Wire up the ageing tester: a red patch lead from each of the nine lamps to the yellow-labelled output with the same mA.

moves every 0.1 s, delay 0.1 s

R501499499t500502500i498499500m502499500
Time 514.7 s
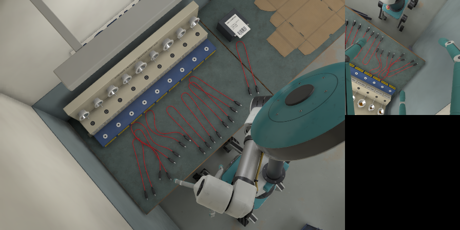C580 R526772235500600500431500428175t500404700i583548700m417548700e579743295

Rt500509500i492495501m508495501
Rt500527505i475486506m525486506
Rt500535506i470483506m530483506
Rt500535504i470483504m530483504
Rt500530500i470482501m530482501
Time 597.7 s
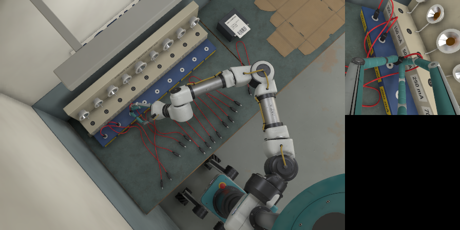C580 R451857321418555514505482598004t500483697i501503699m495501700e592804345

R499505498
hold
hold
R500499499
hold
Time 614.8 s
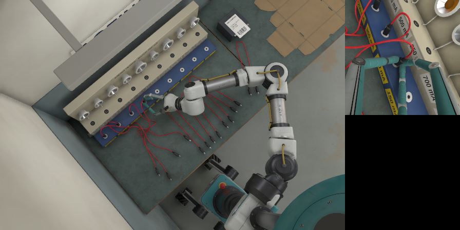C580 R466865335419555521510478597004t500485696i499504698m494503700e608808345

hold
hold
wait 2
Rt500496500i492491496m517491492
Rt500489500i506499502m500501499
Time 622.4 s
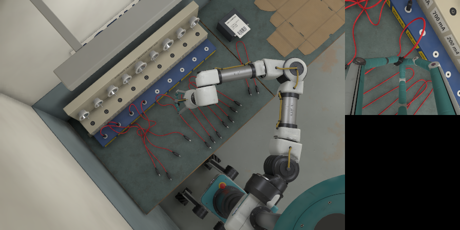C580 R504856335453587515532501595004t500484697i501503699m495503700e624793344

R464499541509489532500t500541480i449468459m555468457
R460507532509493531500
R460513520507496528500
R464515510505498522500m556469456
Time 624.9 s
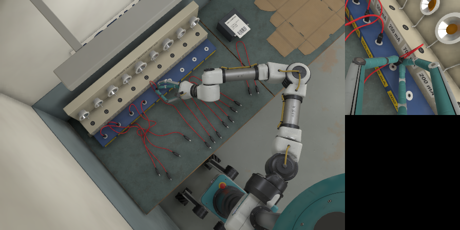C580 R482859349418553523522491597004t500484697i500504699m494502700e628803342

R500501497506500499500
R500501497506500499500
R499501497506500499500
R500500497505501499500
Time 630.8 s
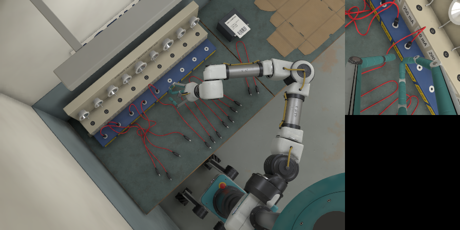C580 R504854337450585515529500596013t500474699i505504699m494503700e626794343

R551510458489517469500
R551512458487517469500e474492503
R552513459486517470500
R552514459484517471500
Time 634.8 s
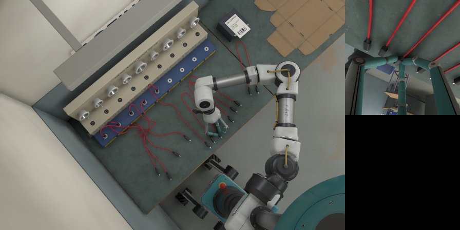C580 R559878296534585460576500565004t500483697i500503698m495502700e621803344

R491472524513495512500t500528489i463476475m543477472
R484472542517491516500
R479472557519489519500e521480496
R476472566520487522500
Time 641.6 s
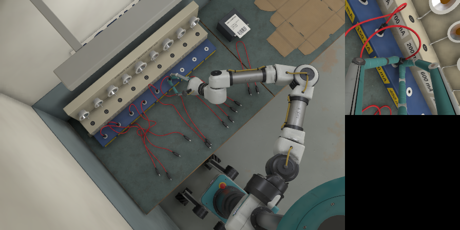C580 R498864362429557542529469591005t500486695i498505697m494503701e636802340

hold
R501508499
R501504499500501499500
R501500499
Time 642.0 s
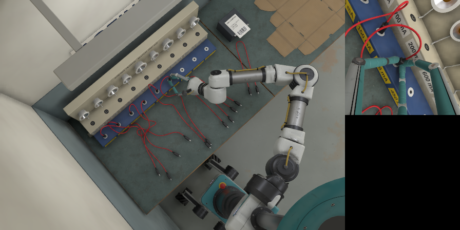C580 R498865362429557542529469591005t500486695i498505697m494503701e635802340

R501497499499500500500
R501495499
R501496498499500500500
R501496498
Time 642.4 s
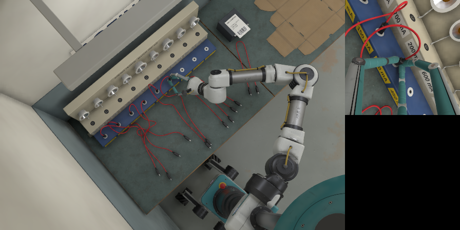C580 R498864362430558541529470591005t500485696i497504697m493502701e636802340

hold
hold
hold
Rt500493500i500494498m512495494
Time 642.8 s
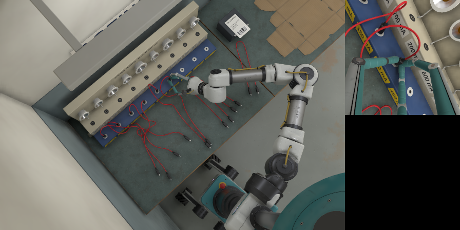C580 R498864363430558541529470591005t500485696i497504697m493502701e636802340

Rt500489500i508499502m501501499
Rt500488500
Rt500494500m502502499
Rt500502501i503498501
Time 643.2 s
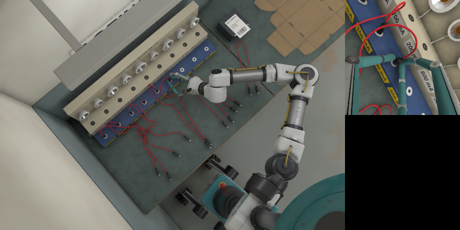C580 R498864363430558541529470591015t500472696i504505699m493503700e636802340

Rt500506501i504496501
Ri504494500
Rt500503500i504493499m502499499
Ri503492499m503499499
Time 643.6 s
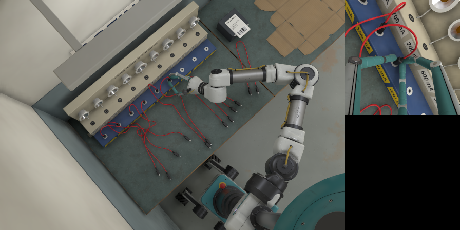C580 R498864363430558541529470591011t500478697i507504700m494503700e636802340

Ri502491498m501500499
Ri500491498
Ri498492498m499500500
Rt500501500i497492499
Rt500502500i496493499
R503495496497500499500i496493499
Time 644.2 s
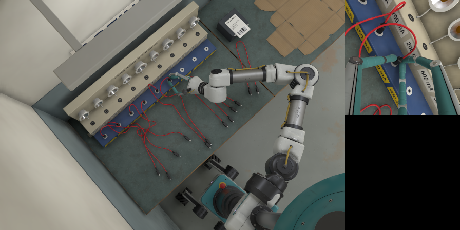C580 R498864363430558542529470591010t500479697i506503700m494503699e636802340

R510489493492501497500t500503500
R518480491486502494500i496493497
R524472487481503490500t500502499i496494495m501500500
R528468485477504486500t500498500i501504500
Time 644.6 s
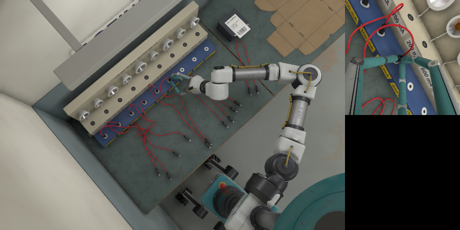C580 R503859360434566535530481593007t500482697i503497698m494503699e639799339

R531469482475504482500t500495502i503507502e502484499
R537477475477506478500t500494502
R544488468481508475500t500495502
R551501464484511472500
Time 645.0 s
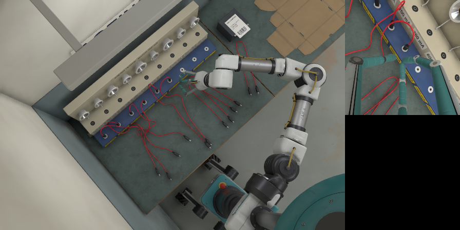C580 R516853352452586519534498594013t500475699i506503700m494504700e639794339

R554508463486512471500t500498501
R556512463486513470500
R556514463486513470500
R556516464485513471500e491500503
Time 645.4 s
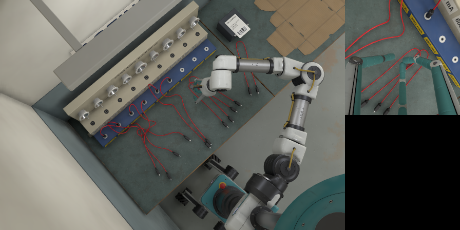C580 R535857339484598507547501588014t500473700i506503700m494504700e635793341

R557517464484513471500e494501502
R557517465483513472500
R557518465482513473500
R555521467482513474500
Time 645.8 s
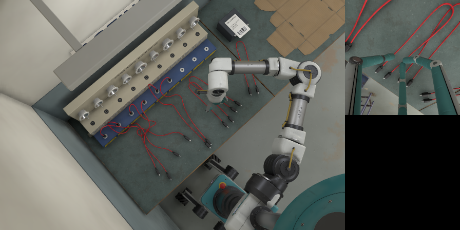C580 R556863326514598488560501580014t500473700i506503700m494504700e634794341

R553525469482512476500
R546525473484510480500
R537523479487508485500
R525516485491506490500
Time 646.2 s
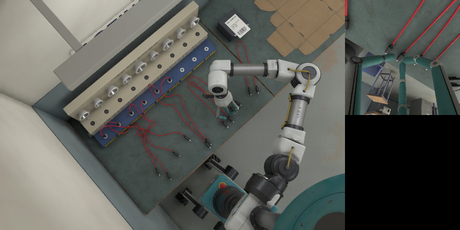C580 R573871316534588467569500572014t500473700i506503700m494504700e637798340

R514509491
hold
hold
hold
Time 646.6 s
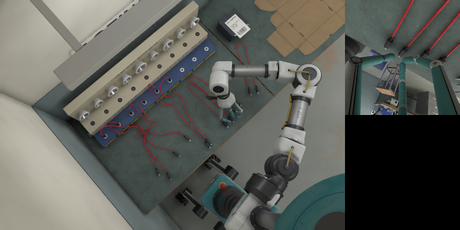C580 R577873313537585462571500570014t500473700i506503700m494504700e638800340

hold
hold
hold
R500499500
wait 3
R497505502500500499500
R494511504
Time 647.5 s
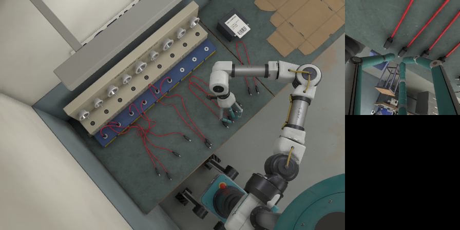C580 R577873314537585462571500570014t500473700i506503700m494504700e638800340

R494515505
R496514503
R498509501
hold
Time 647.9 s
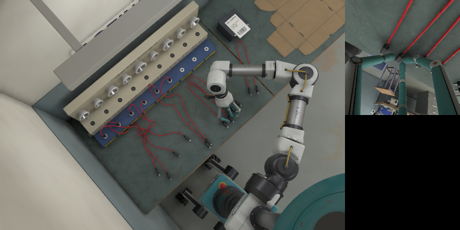C580 R575878315538584462571500570014t500473700i506503699m494504700e635801340

R500501499i501500501
Ri503500502
Ri504499502
Ri506499503
Rt500505500i498498501m505498500
hold
Rt500505500
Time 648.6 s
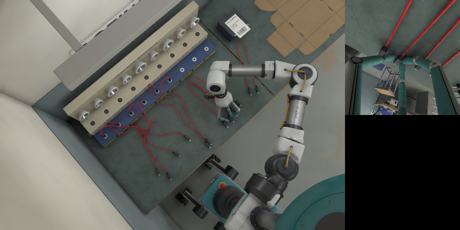C580 R575878316537585462571500570011t500476700i503503699m493503701e635801341

Rt500505500
Rt500501500
Rt500517494i480487489m525487487
R501495498502500501500t500534486i461476474m544476472
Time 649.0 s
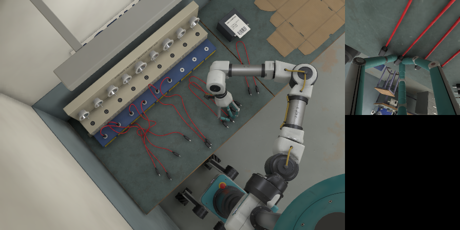C580 R575878316537585462571500570008t500479700i503503700m494503701e635801341

R501484499504500504500t500545477i447469457m557469455
R496473510509498509500t500541480i451471462m553471460
R488469527514496515500t500532487i459475472m545475470e520485493
R478468546518494520500t500527489i463475475m543476472e522484492
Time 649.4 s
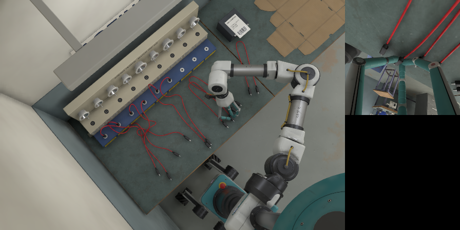C580 R574874318533589468571500571004t500484697i500504698m494502700e639799339

R472469559521492524500
R469469566523491527500t500528489
R467471566523490528500
R464473561523490529500t500533486i458473470m548474467
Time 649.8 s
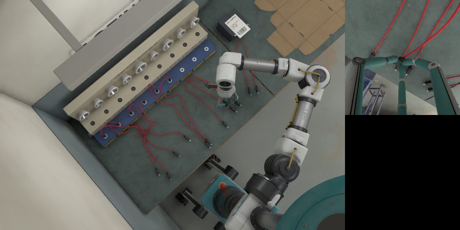C580 R564865339509599492564500577004t500483697i500503698m494502700e647795336

R460477554522490530500t500531488i461474473m546475470
R455480544522491531500t500535485i456472467m550472464
R452484536521491531500t500539482i452469462m555470459
R449488531520491532500t500541481i450468460m557469456
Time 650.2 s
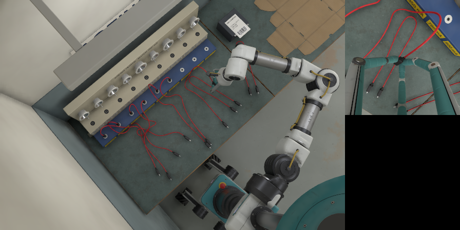C580 R548858358476596516555500583004t500484697i500503698m494502700e654795332

R447491528519491533500
R446497527518492533500i451468460
R447507525516494532500
R452514522514496528500
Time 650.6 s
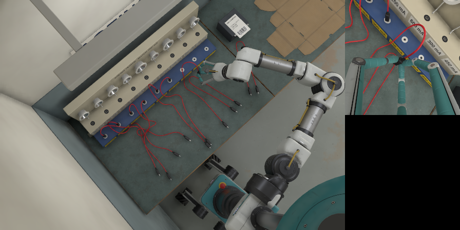C580 R529855370443576531547499588005t500484697i498503698m493501701e658797330

R461517516511498523500
R473513509508499517500
R485508503
Rt500538483i456470464m556471459
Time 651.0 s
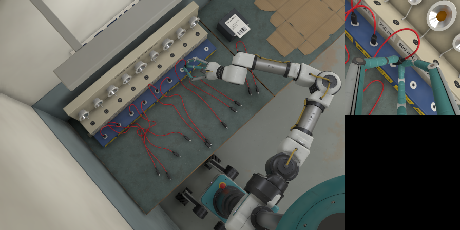C580 R516858377426555538545499589006t500484697i497503698m493501701e655799331

R498500498t500530487i463474473m548476468
Rt500528489i466476476m545477471
hold
hold
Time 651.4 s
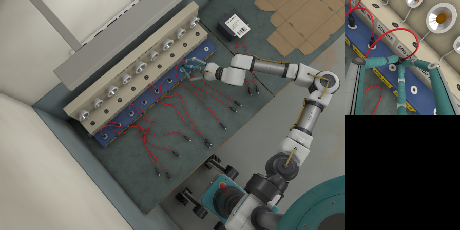C580 R515859377425553538545499589006t500483697i498503698m492501701e655799331

hold
R500499497
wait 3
R500499497501500499500
R499499497503500498500
R499499497504500497500
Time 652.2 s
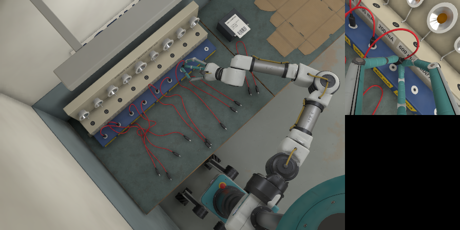C580 R515859377425554539545498589006t500483697i498503698m492501701e655799332

R499500497505500496500
R499500497504500496500
R499500497504500496500
R499499497505500496500
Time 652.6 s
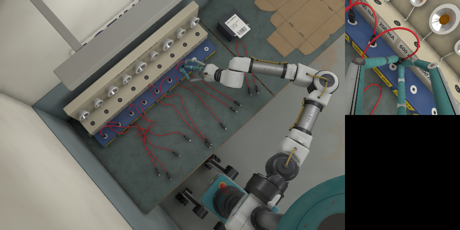C580 R515859377427555541545492589006t500483697i498503698m492501701e653799332

R499499497505500496500
R499499497505500496500
R499499498505500497500
R499499498505500497500
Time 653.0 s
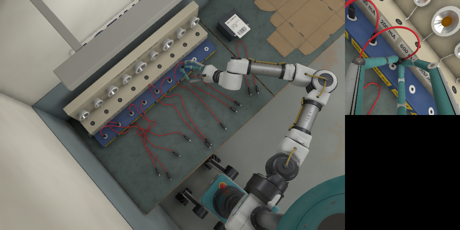C580 R515859377430556544544485589006t500483697i498503698m492501701e652799333

R499499497505500497500e496496503
R499500497505500496500
R499500497505500496500
R499500497505500496500
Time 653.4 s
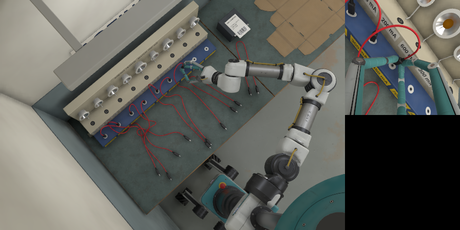C580 R514860376432556547543479588006t500483697i498503698m492501701e650798334

R500500497504501496500
R500500497504501496500
R500500498504501496500
R500501498504500497500
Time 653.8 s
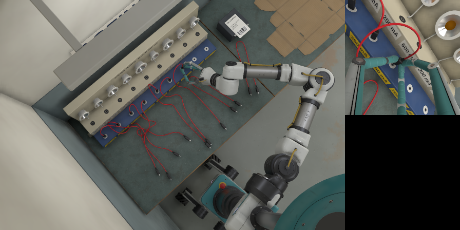C580 R514860376435557550543473586006t500483697i498503698m492501701e649798335

R499502498
R499504498
R500505498
R500506498
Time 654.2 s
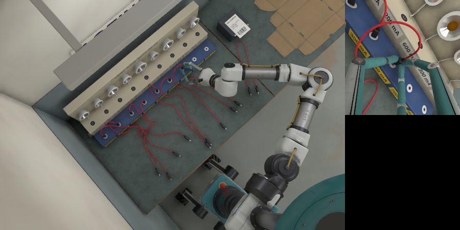C580 R514862376436557551542470586006t500483697i498503698m492501701e648798335

R501506498501500500500
R500507497502500499500t500531488i463474474m548476469
R500508498t500535485i459472468m552473463
R500507498t500539482i455469463m556471458
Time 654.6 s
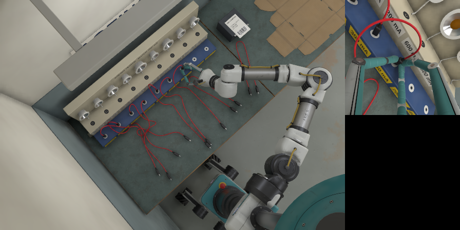C580 R514863376436556552542469585006t500484697i498503698m493501701e647799336

Rt500540481i453468460m558469455
hold
hold
hold
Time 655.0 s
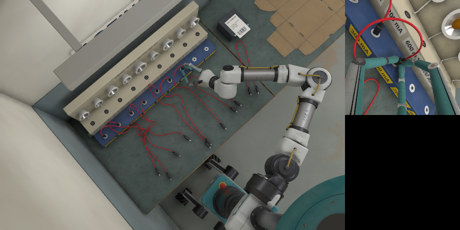C580 R514864376436556553542468585005t500485696i497504697m493502701e647799336

R500505499499500499500
R500506500498500498500
R500502500
R500498499498500499500
R500497498
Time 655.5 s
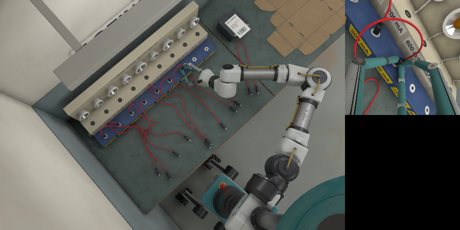C580 R514864376436557552542469586006t500485696i497504697m493502701e646799336

R500497498
hold
hold
Rt500509496i480483487m532484482
Rt500490500i509500502m502502498
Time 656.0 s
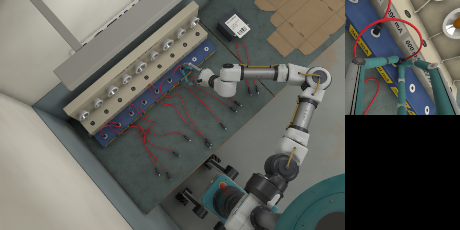C580 R514864376437558551542470586006t500484696i497504697m492501701e647799336

Rt500488500i508500502m502502499
Rt500489500
Rt500498501i503498501
Rt500505500i504496500
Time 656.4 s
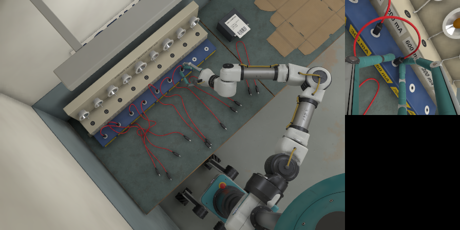C580 R514864376437558551542470586016t500471696i504505699m493504700e647799336

Rt500507500i505494500
Rt500505500i505493500m502500499
Ri505492500
Ri504491499
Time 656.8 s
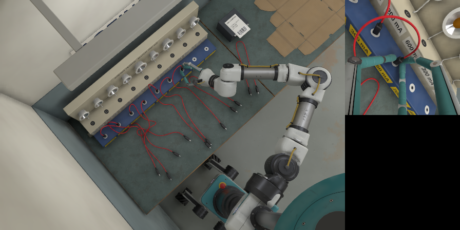C580 R515864376437558551542470586011t500478697i506504700m494503700e647799336

hold
Ri502492499
Rt500502500
Ri500493500
R503494495497500500500t500503500
R510487491492501499500i499494499
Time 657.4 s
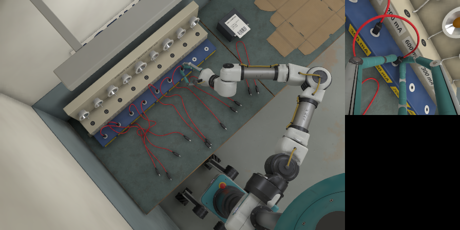C580 R515864376437558551542470586010t500479697i506503700m494503699e647798336

R517477487484502496500
R522468483478503492500i497494497
R527467480473504488500t500498500i499504500
R531470476471504483500t500495501
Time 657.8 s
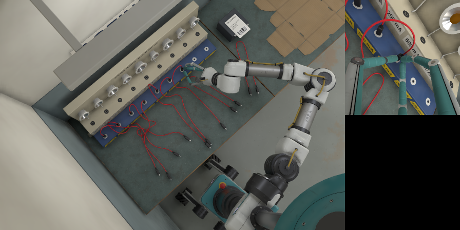C580 R520858372441569542544483588008t500481697i505498698m495504699e651796334

R537479470473503479500t500494502i501505501
R543492463476503474500i500501500m500499500
R548505459480504470500t500497501
R550511459482505468500
